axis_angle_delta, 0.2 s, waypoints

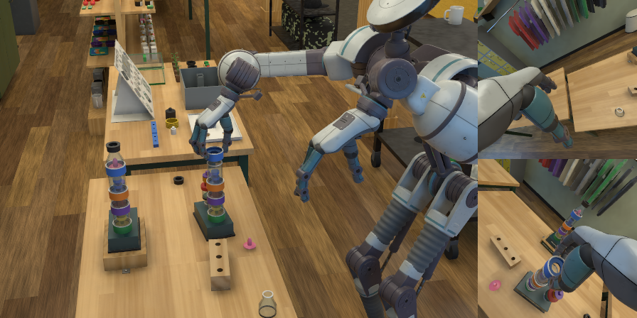R 661 -176 304, 0 1 -100, 100 5 0, 50, tips 22 21 153, 34 91 155, 9 92 155. L 662 458 503, 1 0 -100, -100 0 -1, 119, tips 22 14 152, 30 -130 154, 6 -130 154. Base. Camera 1311 1374 1123, -38 -81 -45, -90 43 -1

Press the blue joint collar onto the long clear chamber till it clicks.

right position: 0.0 0.0 -1.1; gripper: 3.5; thumb: 0.1 1.3 -0.2; index: -0.1 -0.6 -0.1; middle: 0.0 -0.6 -0.2
left position: 0.0 0.0 0.0
base: 0.0 0.0 0.0
